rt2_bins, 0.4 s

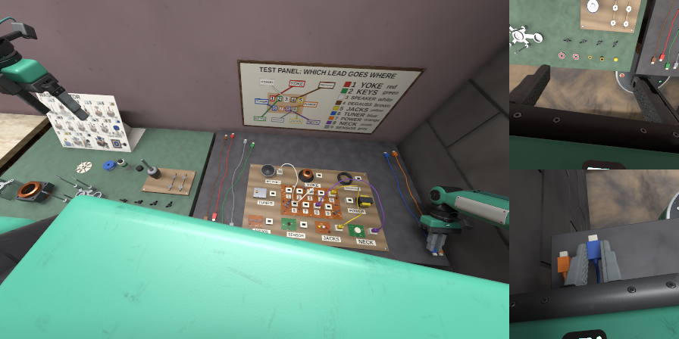R 353 -646 45, -73 -10 -68, -14 99 0, 17. L 378 581 467, 0 0 -100, 0 -100 0, 110. Base. Camera 122 14 761, 52 11 -85, 20 -98 0

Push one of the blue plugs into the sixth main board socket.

0 143 158 197 131 102 128 255 128 128 128 128 128 128 0 128 128 128
